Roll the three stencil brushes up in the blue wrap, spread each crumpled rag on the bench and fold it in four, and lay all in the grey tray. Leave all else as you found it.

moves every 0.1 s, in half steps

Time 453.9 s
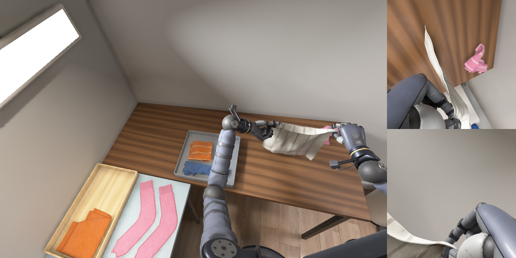C551 R623674374502567574501426567000t516540624i516554625m507545563r490543556l478542551e675679264 L569675387598484507484401499000t513461625i516448626m506455563r490457556l478458551e494698318

R502546500e494520488 L498542500500498510500
R496542490 L496540492500498512500
R495542482 L495540482498498512500
R493542476 L495540476499498514500
R493542470498500502500 L493540468499498514500
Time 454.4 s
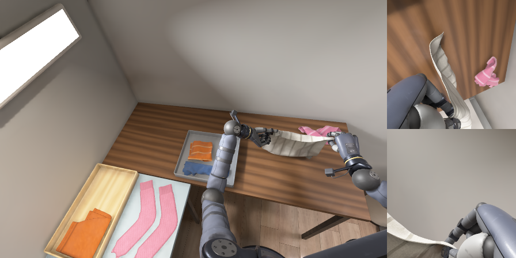C551 R622686371502567574501426567000t516540624i516554625m507545563r490543556l478542551e674684259 L569686384599495509495400500000t513460625i516448626m506455563r490457556l478458551e492701314

R491540466 L491538464500498512500e493526472
R491540464 L489538462498498512500e493526470
R489540462 L491538464498498512500
R491540464498500500500 L491538466499498514500
R491540466 L491538466499498514500
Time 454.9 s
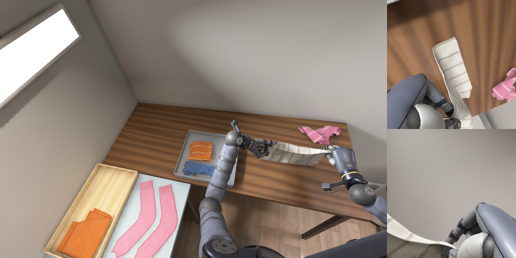C551 R620697361501568573502427568000t516540624i516554625m507545563r490543556l478542551e674689250 L566697375599507511507400501000t513460625i516448626m506455563r490457556l478458551e488707307

R491538468e499510474 L491536466498498512500
R491538468 L493538468498498512500
R493538470498500500500 L493538468498496512500
R493540468 L491536468500496512500
R491538468 L491536466498498512500
